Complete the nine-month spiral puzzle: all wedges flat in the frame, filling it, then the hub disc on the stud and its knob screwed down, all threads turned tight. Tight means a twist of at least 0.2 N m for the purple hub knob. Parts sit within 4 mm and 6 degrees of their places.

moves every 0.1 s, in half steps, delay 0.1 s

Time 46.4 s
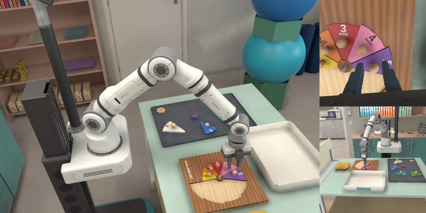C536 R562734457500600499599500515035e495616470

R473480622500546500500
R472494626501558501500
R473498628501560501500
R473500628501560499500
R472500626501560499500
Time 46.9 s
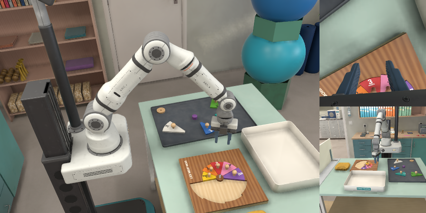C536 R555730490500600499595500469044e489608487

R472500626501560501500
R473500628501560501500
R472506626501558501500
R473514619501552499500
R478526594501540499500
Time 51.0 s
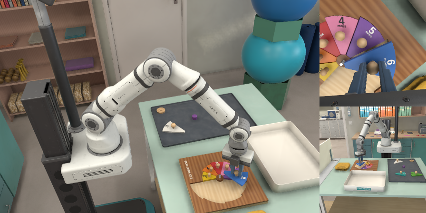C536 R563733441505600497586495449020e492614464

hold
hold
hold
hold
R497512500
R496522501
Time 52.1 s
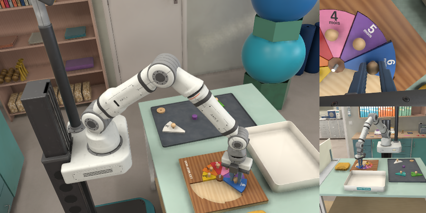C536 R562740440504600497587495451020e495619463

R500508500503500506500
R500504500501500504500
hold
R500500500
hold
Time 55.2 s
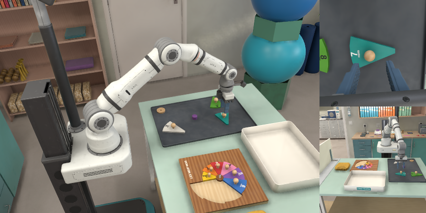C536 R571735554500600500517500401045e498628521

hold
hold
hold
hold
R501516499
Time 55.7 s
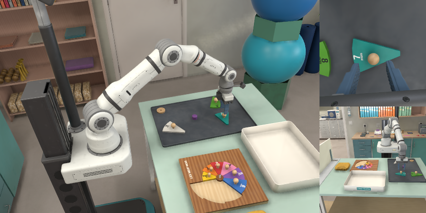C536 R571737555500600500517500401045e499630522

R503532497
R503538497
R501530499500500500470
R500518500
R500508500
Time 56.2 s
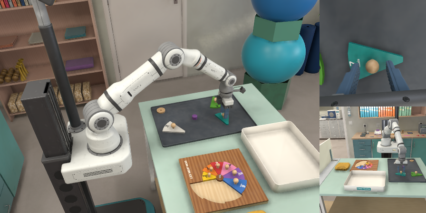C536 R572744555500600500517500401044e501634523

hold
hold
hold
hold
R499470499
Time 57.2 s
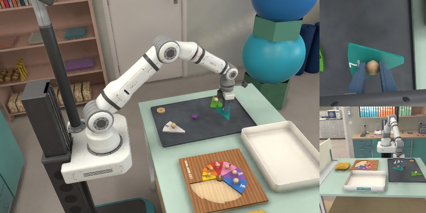C536 R570728545500600500507500400021e497623517

R485490390497578500500
R486498394499584499500
R485500398499584499500
R485498398497584500500
R488500398497584500500
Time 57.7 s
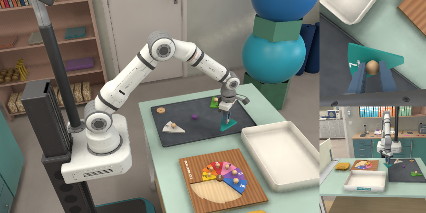C536 R566725516500600499438499422021e492613503

R488500398499584499500
R486500397497584497500
R485498398497584497500
R485500398499584499500
R486500397500584497500
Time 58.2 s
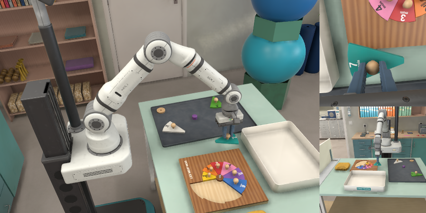C536 R562726489501600497401500489021e490609490

R486498397499586496500
R485498398497586497500
R486500400497584497500
R486500397499582496500
R486500394499582496500
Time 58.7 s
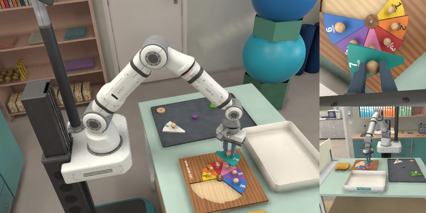C536 R558726461501600496422503563021e488607477

R483504391499578496500
R485522390499558499500
R486538397499536499500
R491548429499516499500
R495546468
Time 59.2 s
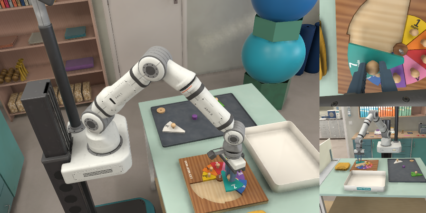C536 R554731433501600495465505594021e488611462

R497528492
R499510499
R500500500500500500500
hold
R501502501
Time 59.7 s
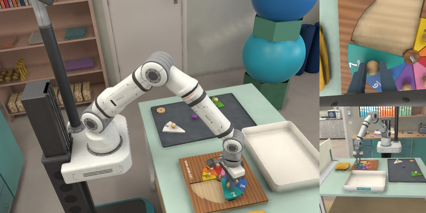C536 R554736431501600494466506594021e490614459

R500512503
R500520503
R500518506499500501500
R500510506
R500508503503500500500
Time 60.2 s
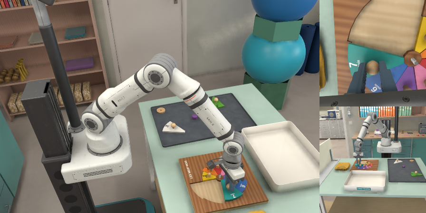C536 R554740432500600494466506594021e492616459

R500508500507500501500
R500510500509498503500
R501508499506498503500
hold
hold
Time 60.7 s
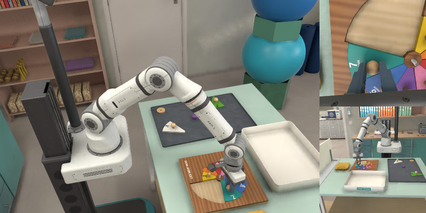C536 R554742432499600499465501594021e493618457

hold
R500500500501500501510
R500500500501500501509
hold
hold
R499486504
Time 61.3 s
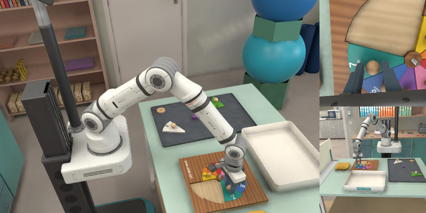C536 R554742432499600499465500594030e493619457

R499460513
R502444541500496500516
R505444581500486500500
R510460613500468500500
R508482629500450500500
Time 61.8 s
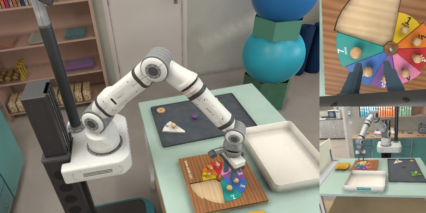C536 R555731444499600499458500591040e490612463

R508496631503436500500
R508500631503426500500
R507500633501422501500
R508498634501420501500
R510498633503422500500
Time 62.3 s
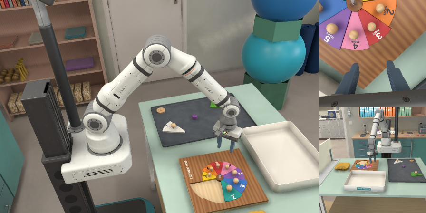C536 R558730479499600499412499547046e490609481

R508500631503422500500
R507500633503422500500
R508500634501422499500
R510500633501422499500
R508500631503422500500
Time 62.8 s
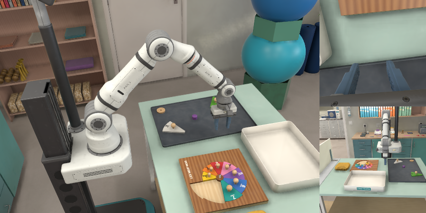C536 R560730515500600499403499476046e491611499

R508500631503422500500
R508500631503420500500
R507500633503420500500
R508500631501422499500
R510500633501422499500
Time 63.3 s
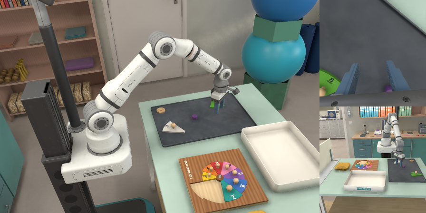C536 R563730551500600500445500417046e493619517

R510500633501424499500
R508504629501434499500
R507512624500448500500
R505524600501466501500
R503536565503482500500
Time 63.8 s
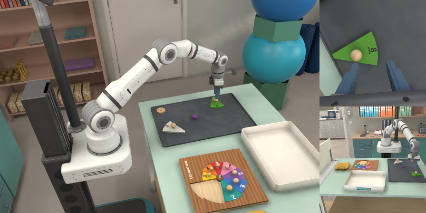C536 R565732585500600499501499400046e495635536

R502530530
hold
R501502501
hold
hold
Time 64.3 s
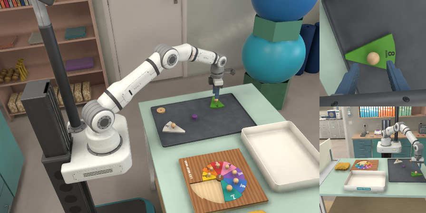C536 R566737592500600500506500400046e496643541

R501516499
R504532499
R504538499
R503530500500500500470
R499518499
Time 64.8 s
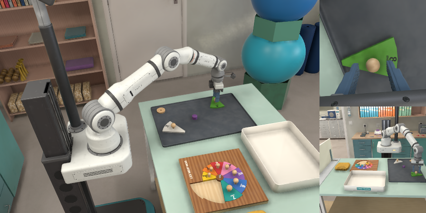C536 R567743591500600500506500400046e497647541

R500508500
hold
hold
hold
hold
R499472496
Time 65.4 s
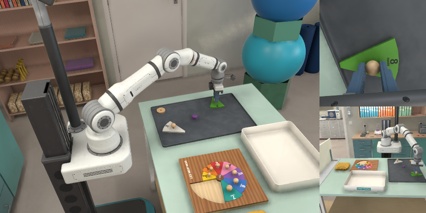C536 R567745591500600500506500400023e498648542

R497442489500500500490
R494416466
R489412436
R485434404499504501500
R482464381497508500500
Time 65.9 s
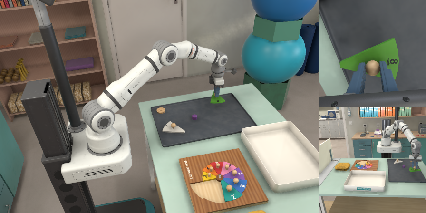C536 R565730584500600501506501400023e494635536

R482488373497508500500
R480496371499510501500
R479498370499512501500
R480498369497512500500
R480500369496512501500
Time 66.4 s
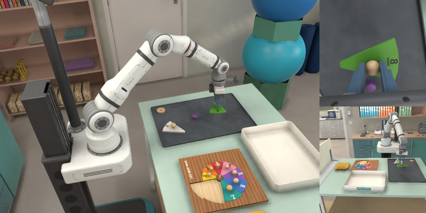C536 R560725551500600500497500400023e490616518

R479500370497512503500
R480498371499512501500
R482498370497510500500
R480498369497510500500
R480500371497512500500
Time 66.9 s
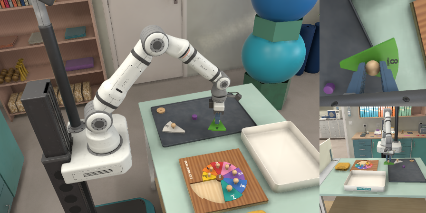C536 R555725516499600498487498401023e486607501

R482500370497512500500
R480500369497512500500
R480498369497512500500
R480498371497510500500
R480498371497510503500
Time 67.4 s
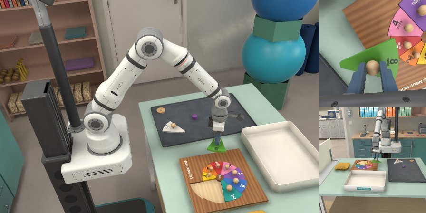C536 R549725481499600497476497403023e483603484

R482500370497512503500
R482500370497510500500
R480504371497508500500
R482520379497506500500
R485540395
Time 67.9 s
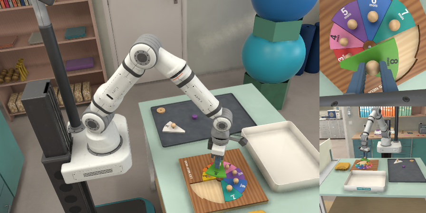C536 R543725446497600496467495406023e481603468

R491550432499502499500
R497548469
R500528492
R500510500
R499500501
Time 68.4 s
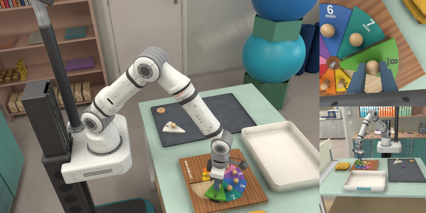C536 R541736430498600495465495406023e485609458

hold
R500500500
R497506503
R494512503
R497514503
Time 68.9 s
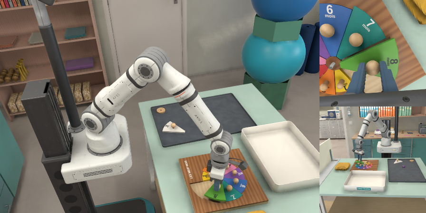C536 R541737430498600495465495406023e485610458

R499512501
R500510503
R501506504500498500500
R503506503503498497500
R501508499506500497500
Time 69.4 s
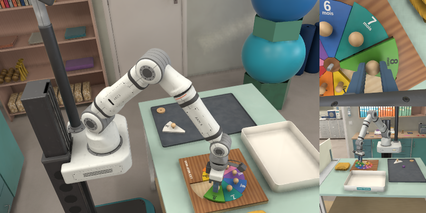C536 R541740431498600495466495406023e486611458

R501508499507500499500
R501508499506500497500
hold
hold
hold
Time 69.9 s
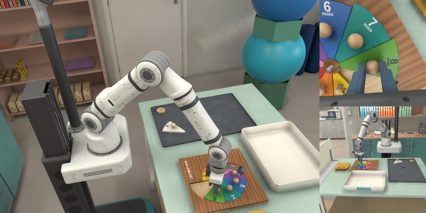C536 R541742431500600500466500406023e486612456

R500500500500498500510
R500500500500498500509
R500500500
hold
R499496501
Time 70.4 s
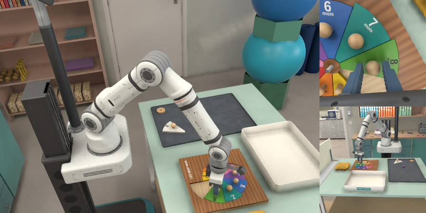C536 R541742431500600500467500406032e486612456

R496474507
R492452520500500500516
R479444555500492500500
R467452591501482501500
R459470611500468500500
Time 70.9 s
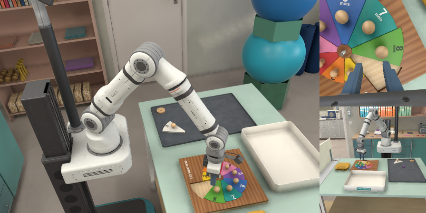C536 R538732439500600500471500404038e482606461

R454488618500454500500
R455498621500448500500
R453500622501446501500
R453500622501446501500
R455500621501446501500
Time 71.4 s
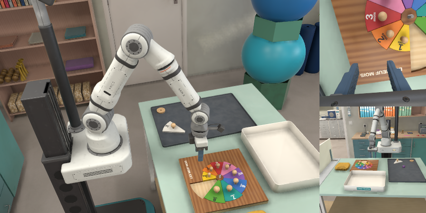C536 R526730471500600500514500401048e473596477

R455500621500448500500
R453500622500448500500
R453500622503446500500
R453500622503446500500
R455500623501446501500
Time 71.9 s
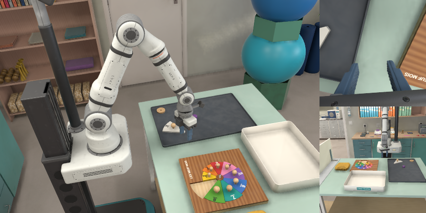C536 R513730503500600499559499419048e466592493

R455502623501448501500
R457510618501454501500
R460518606503462500500
R472528577503478500500
R485534544501490501500
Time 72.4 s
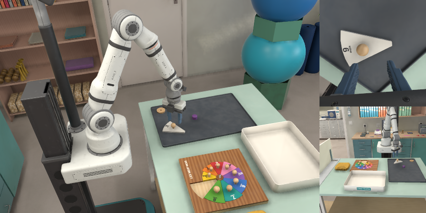C536 R502732533500600500587500450048e462593509

R496524518
R499510507
hold
hold
R500516500
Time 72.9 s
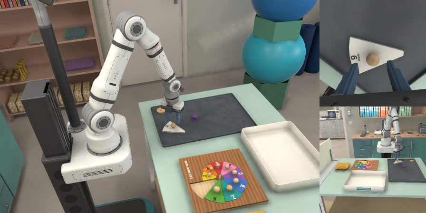C536 R501737537500600500588500452048e465596514

R500534500
R500538500
R500530500500500500469
R499518499
hold
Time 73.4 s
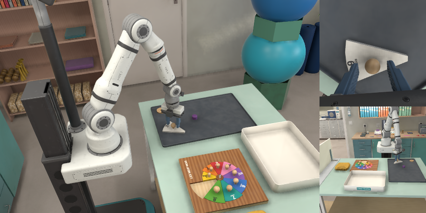C536 R501744537499600500588501452048e470600517

R500502500
hold
hold
hold
hold
R500472497
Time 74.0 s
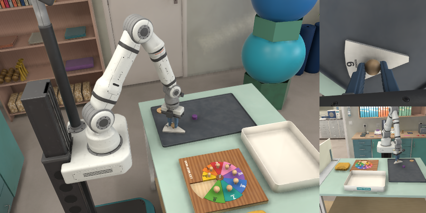C536 R501745537499600500588501452025e471600518

R503444491500500500490
R508420469500496500500
R518414442500492500500
R526434411500480500500
R530464389497468500500
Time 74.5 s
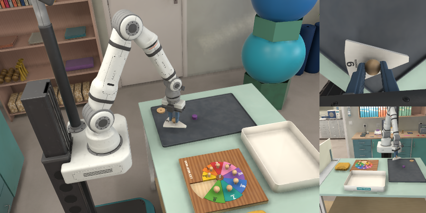C536 R503730531500600500589500454025e460592508

R536488381496460501500
R537498377496458501500
R536502375496456501500
R536502375497454503500
R537502377497454503500
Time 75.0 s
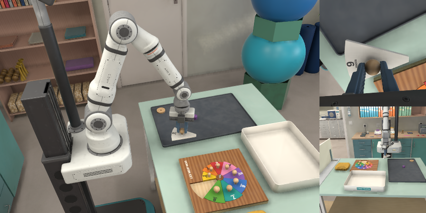C536 R512725499498600499599501488025e460590492

R538502375499456501500
R538500375497456500500
R536500375496454501500
R537504377497454503500
R537508377497458503500
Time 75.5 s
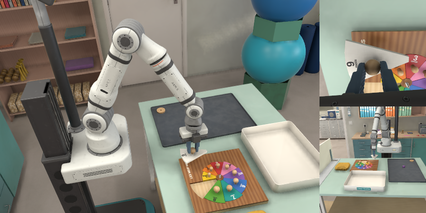C536 R521725466497600497596504529025e467593478

R534526385499470501500
R529542402499484501500
R521552436
R510548470
R503530491499498499500
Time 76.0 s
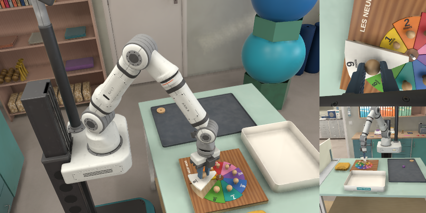C536 R529732439496600496586506550025e477601464

hold
R501502501
hold
hold
hold
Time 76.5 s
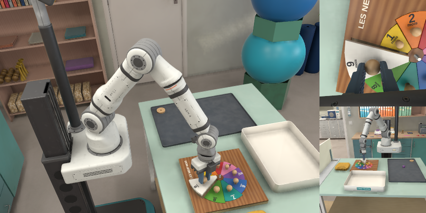C536 R529736438496600495586506551025e479603463

R501512499
R504522499
R506520500
R504510504500502500500
R501506501501502499500
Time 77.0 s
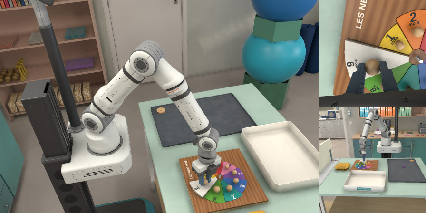C536 R530739438496600495586506551025e481606462

R501508499504500496500
R501510499506500494500
R500508500504500496500
R500504500503498497500
hold
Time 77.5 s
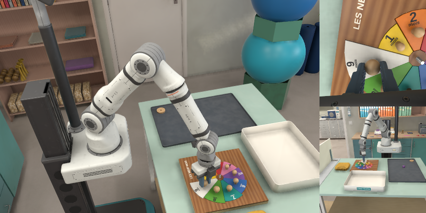C536 R530741438499600498586502550025e482606460

hold
R500500500500500500510
R500500500500500500509
hold
hold
R500496500
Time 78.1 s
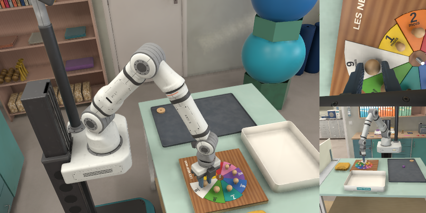C536 R530742438499600499586501551034e482607460

R497474506
R493452521500500500532
R482446555
R470454588500496500500
R463472609500492500500
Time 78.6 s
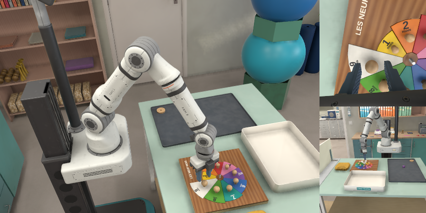C536 R528734444499600499586501551043e476601465

R460488618501490501500
R460498621501488501500
R460500621503486500500
R459500622503486500500
R459500622501486501500
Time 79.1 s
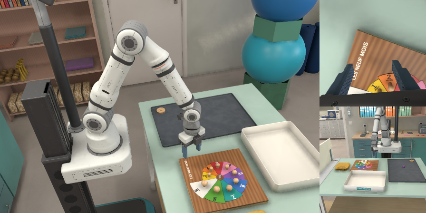C536 R518730475500600499581501559066e468593481

R460500623501486501500
R462500622501486499500
R460500621503486500500
R459500622501486501500
R460502623501486501500
